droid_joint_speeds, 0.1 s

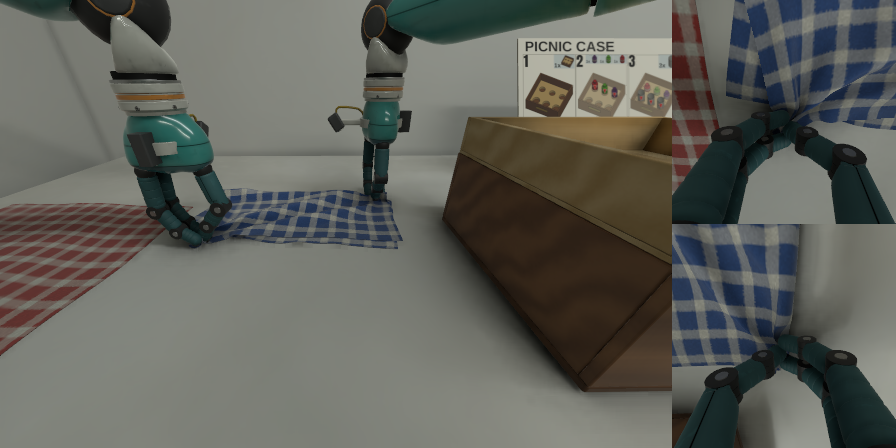R joints 99 33 -75 61 85 -84 49, 603 -72 822, 0 -1 -100, 100 1 0, 0, tips 0 -6 145, 12 3 146, -12 2 146. L joints 102 64 -92 108 -91 69 -27, 469 186 816, 0 0 -100, -5 -100 0, 0, tips 0 8 144, 12 -3 146, -12 1 144. Torso joints 429. Base. Head 0 30. Camera 193 0 988, 87 0 -50, 0 -100 0

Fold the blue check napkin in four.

[0.00, 0.01, 0.00, 0.02, 0.00, 0.00, 0.01, 1.00, 0.000, 0.000, 0.000, 0.000, 0.000, 0.000, 0.000, 0.000, 0.000, 0.04, -0.02, 0.05, -0.18, 0.12, 0.08, -0.43, 1.00, 0.000, 0.000, 0.000, 0.000, 0.000, 0.000, 0.000, 0.000, 0.000, 0.000, 0.000, 0.000, 0.00, 0.00, 0.00]
